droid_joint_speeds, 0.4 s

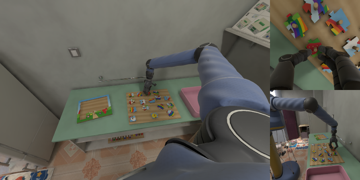R joints 81 57 -113 78 -59 1 -1, 759 -590 41, 0 0 -100, -41 91 0, 19, tips 0 -22 177, 15 20 179, -15 20 178. Torso joints 824. Base. Head -31 45. Camera 127 -51 901, 60 -36 -71, -51 -86 0

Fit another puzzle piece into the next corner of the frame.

[0.01, -0.01, -0.03, 0.00, 0.02, 0.01, 0.01, 0.98, 0.000, 0.014, 0.000, 0.000, -0.016, 0.000, 0.000, -0.016, 0.000, 0.000, 0.000, 0.000, 0.000, 0.00, 0.00]
